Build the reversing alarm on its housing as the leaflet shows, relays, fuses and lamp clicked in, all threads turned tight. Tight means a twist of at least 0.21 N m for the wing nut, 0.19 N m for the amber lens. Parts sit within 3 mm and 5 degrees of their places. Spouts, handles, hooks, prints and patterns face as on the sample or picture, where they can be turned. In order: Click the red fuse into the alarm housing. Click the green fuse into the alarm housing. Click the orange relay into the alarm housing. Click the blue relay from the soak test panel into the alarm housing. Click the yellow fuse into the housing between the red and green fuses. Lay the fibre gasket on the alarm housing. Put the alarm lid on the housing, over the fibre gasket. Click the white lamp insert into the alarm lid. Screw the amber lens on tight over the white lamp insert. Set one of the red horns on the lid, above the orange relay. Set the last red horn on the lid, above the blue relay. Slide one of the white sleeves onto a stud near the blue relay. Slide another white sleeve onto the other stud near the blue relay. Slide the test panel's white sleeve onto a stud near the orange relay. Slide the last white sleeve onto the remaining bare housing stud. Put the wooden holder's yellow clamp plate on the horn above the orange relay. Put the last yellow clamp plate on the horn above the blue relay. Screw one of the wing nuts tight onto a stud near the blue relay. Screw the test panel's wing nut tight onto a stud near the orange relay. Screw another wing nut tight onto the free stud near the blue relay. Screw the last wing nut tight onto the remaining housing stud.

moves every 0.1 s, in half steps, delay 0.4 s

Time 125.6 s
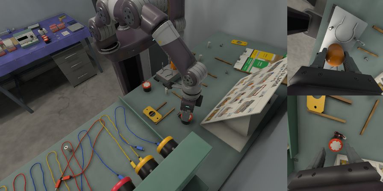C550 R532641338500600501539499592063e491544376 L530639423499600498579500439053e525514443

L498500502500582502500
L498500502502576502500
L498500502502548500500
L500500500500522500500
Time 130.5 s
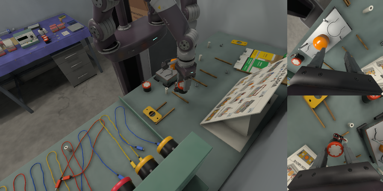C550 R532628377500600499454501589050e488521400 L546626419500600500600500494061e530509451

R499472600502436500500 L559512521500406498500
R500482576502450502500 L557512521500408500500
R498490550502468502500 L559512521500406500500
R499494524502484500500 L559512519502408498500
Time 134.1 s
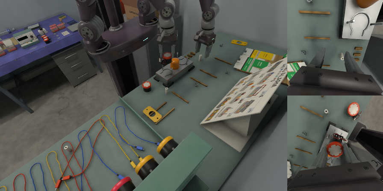C550 R517617415500600500403500526050e468511421 L571634435501600499447501585061e540519458

R494516500500502500500
R496518498
R500514498500502498500
R498508500
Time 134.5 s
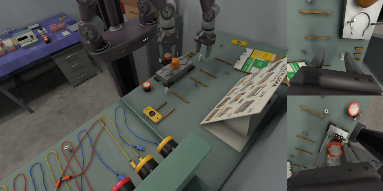C550 R517618415499600501403499526050e468511421 L572634435500600500447501585061e540519458

R496502500
hold
hold
R496512500
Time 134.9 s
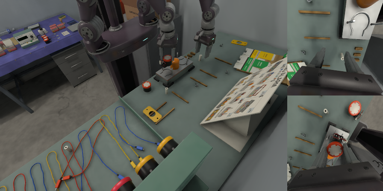C550 R517621414500600501404499527050e470513421 L572634435500600500447501585061e540519458

R496528500
R496540500
R498544500
R496542502
R496532502
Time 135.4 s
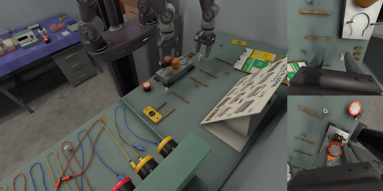C550 R517623414499600501404499527050e472515421 L572634435500600499447501585061e540519458

R498520500
R498514500
R496510500
R496508500
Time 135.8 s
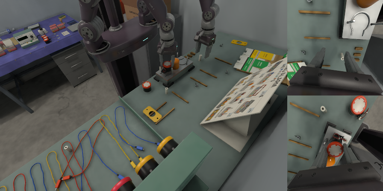C550 R517633414499600501404499527050e476520420 L572634435500600499447501585061e540519458

hold
hold
R498500500500502500510
R498500500500500500508
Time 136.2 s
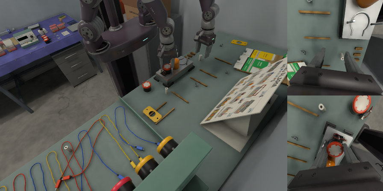C550 R517636414500600501404499527050e478522420 L572634435500600499447501585061e540519458

hold
hold
hold
hold
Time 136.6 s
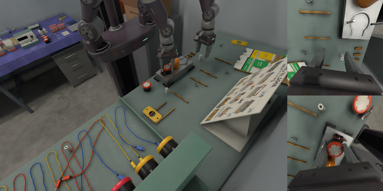C550 R517637414499600501404499528060e478522420 L572634435500600499447501585061e540519458

R498480500
R496460498500502500500 L496498498
R488448491500510500500 L482496493500506500500
R475446479500520500495 L465492488500512500500
R452468454500544500500 L443488477500518500500
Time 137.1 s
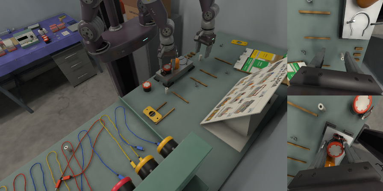C550 R517635414499600501404499527058e477521420 L572634435500600499447501585061e540519458

R429496431500566500495 L422486466500526500500
R418510420500576500500 L410484458500532500500
R414512418498580502496 L402484455500534500500
R414512418498582502500 L400484455500534500500
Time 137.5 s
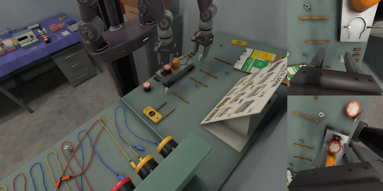C550 R512626409500600501410500544053e469514418 L565633432500600500454501589061e536517456

R414512418498580502496 L400482457500536502500
R414512416498580502500 L398482457500536502500
R414512418498582502496 L398484455498534502500
R414512418498582502500 L398486455498534502500
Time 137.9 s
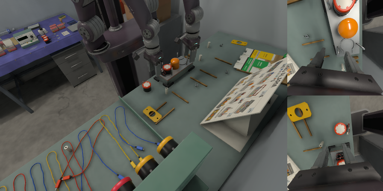C550 R494628391500600501451499587045e461512408 L545630422502600500477500597061e523513452

R414512418498580502496 L400490455500536502500
R414512416498580502500 L400504455500536502500
R416512418498580502496 L402520455498534504500
R422512426498574502500 L404534456500534504500
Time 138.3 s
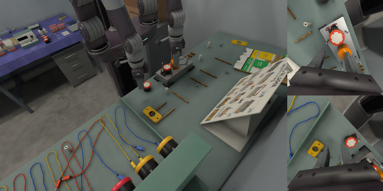C550 R476631373500600501511499599037e453512397 L523627412502600500504500600061e510511448

R431510433498566502500 L408542460500532502500
R448506450498548502500 L418542466498528502500
R467504470498530502500 L431540471498524502503
R485500489498516502500 L451530480498518502500
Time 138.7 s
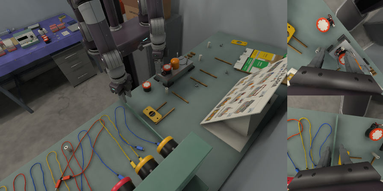C550 R458634355500600501564499577029e443516386 L501631401501600500530500595061e499515440

L469518487498512502500
R500498502 L486508495
hold
hold
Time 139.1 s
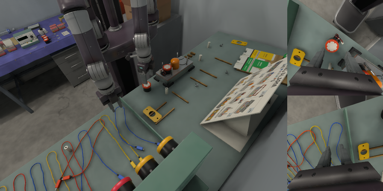C550 R451635347500600501582499557029e439518381 L486639394501600500547499588064e490523432

hold
hold
hold
R502498506 L502498504
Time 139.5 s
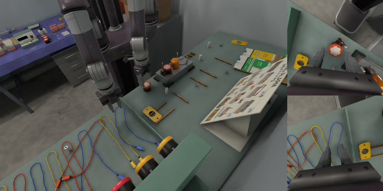C550 R450635347499600501582500557029e439518381 L484640393500600500549500587064e489524431

hold
R502496504
hold
R500498502
L500500504
L504510504
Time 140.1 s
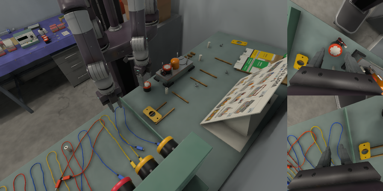C550 R451635347499600501582500557029e440518381 L484640394500600500549500587064e489524431

L506520502500498500500
L504526500
L502530500
L502526502
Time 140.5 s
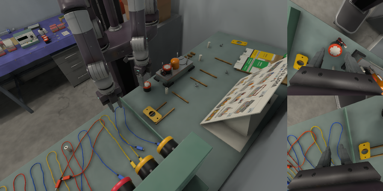C550 R451635347499600501582500557029e440518381 L485641394500600500549500587064e489525431

L500520504
L500510504
hold
L500500502498498500460
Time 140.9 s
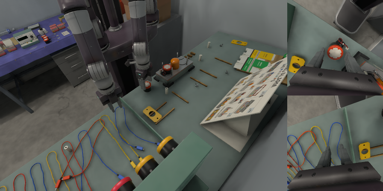C550 R451635347499600501582500557029e440518381 L485648393500600500548500588064e489530428

L500500502498498500460
L500500502500500500460
L500498502500500500490
L500498502498500500490
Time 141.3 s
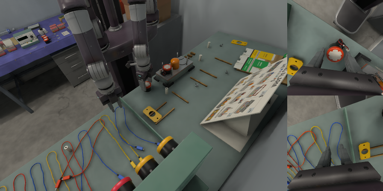C550 R451635347499600501582500557029e440518381 L485649394500600500548500588063e489531427

L500498502498500500490
hold
hold
hold
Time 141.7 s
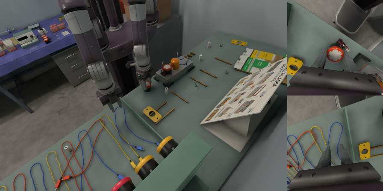C550 R451635347499600501582500557029e440518381 L485649394500600499548500588050e489531427

hold
L500482502
L502464504500502500500
L515444513500512500500
L531430525500522500500
L548422538502532500500
R502498504500500500500 L560422545502540500500
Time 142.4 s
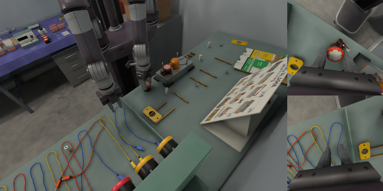C550 R451635347499600501582500557029e440518381 L485647393500600499548501588050e490528429

L568426551502546498500
R500498502 L573436553502550498500
L579454558502556498500
L587474564502560498500
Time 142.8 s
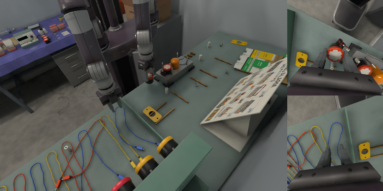C550 R451635347499600501582500557029e440518381 L493631399500600499564501577050e496514441

L591488566502562498500
L591494568502564498500
L591496568500564498500
L589498566500562498500
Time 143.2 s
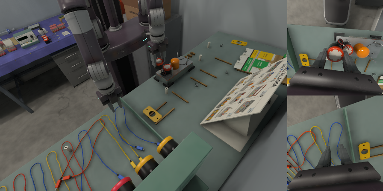C550 R451635347500600501582500557029e440518381 L510620411500600498589501546050e504506454

L581500560502556496500
L568502551502548496500
L544510534502532498500
L523516519500516498500
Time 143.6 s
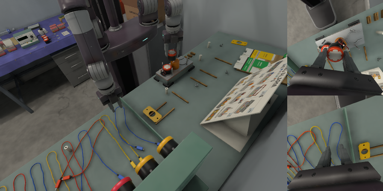C550 R451635347500600501582500557029e440518381 L530618425499600498600501500050e512504462

L508510510500508498500
hold
hold
hold
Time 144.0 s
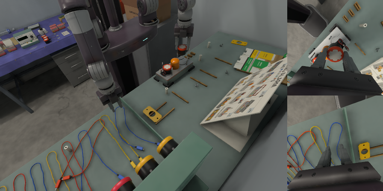C550 R451635347499600501582500557029e440518381 L542620434500600499595500470050e518505464

L500500502
L500508502
L498520500498498500500
L498532500
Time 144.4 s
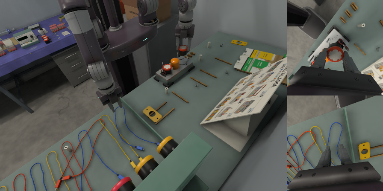C550 R451635347499600501582500557029e440518381 L543621434501600499595499468050e518505464

L498542502
L500544502
L498538504
L498528502
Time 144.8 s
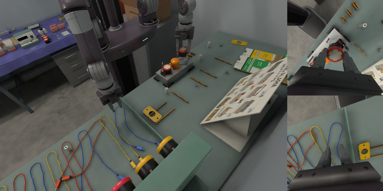C550 R451635347499600501582500557029e440518381 L543626434500600498595499469050e520508461

L500518502
L500510502
L498508502
L498506502
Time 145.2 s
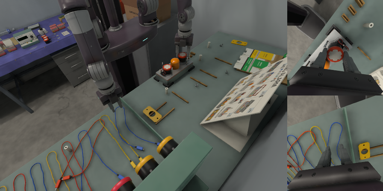C550 R451635347499600501582500557029e440518381 L543634434500600498595499469050e525513456

hold
hold
L500500502498500500510
L500500502498500500508
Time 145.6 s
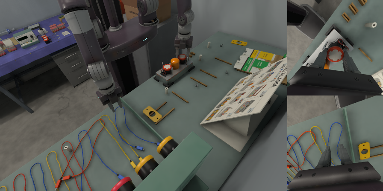C550 R451635347499600501582500557029e440518381 L543637434501600498595499469050e526515455

hold
hold
hold
hold
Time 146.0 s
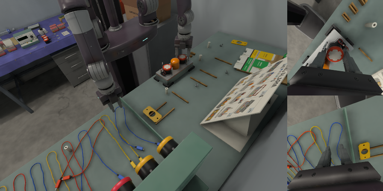C550 R451635347499600501582500557029e440518381 L543637434501600497595499469059e526515455

hold
hold
L498500502
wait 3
L498480502
L500460502500500500497
L508446506500494500500
L520446509502482500491
